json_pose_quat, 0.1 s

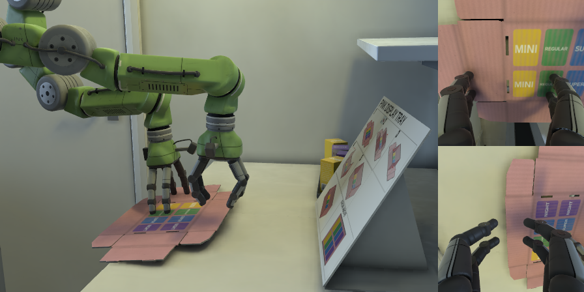R 628 -46 71, -6 0 -100, -100 -1 6, 43, tips 18 -30 147, 18 29 146, -18 29 146, -18 -30 146. L 472 95 15, 12 0 -99, -3 -100 -1, 126, tips 18 74 147, 18 -73 147, -18 -73 147, -18 74 146. Base. Camera 868 -1043 405, -23 95 -21, 97 23 -2
{"right": {"position": [0.628, -0.046, 0.071], "rotation": [0.020, 0.710, -0.704, -0.019], "gripper": 0.043, "thumb": [0.018, -0.030, 0.147], "index": [0.018, 0.029, 0.146], "middle": [-0.018, 0.029, 0.146], "ring": [-0.018, -0.030, 0.146]}, "left": {"position": [0.472, 0.095, 0.015], "rotation": [0.002, -0.998, 0.014, -0.061], "gripper": 0.126, "thumb": [0.018, 0.074, 0.147], "index": [0.018, -0.073, 0.147], "middle": [-0.018, -0.073, 0.147], "ring": [-0.018, 0.074, 0.146]}, "base": [0.000, 0.000, 0.000]}

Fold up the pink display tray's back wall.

{"right": {"position": [0.622, -0.046, 0.068], "rotation": [0.023, 0.709, -0.704, -0.021], "index": [0.018, 0.030, 0.146], "middle": [-0.018, 0.030, 0.146]}, "left": {"position": [0.467, 0.095, 0.008], "rotation": [0.002, -0.992, 0.014, -0.123], "gripper": 0.115, "thumb": [0.018, 0.073, 0.147], "index": [0.018, -0.067, 0.149], "middle": [-0.018, -0.066, 0.150], "ring": [-0.018, 0.070, 0.148]}}
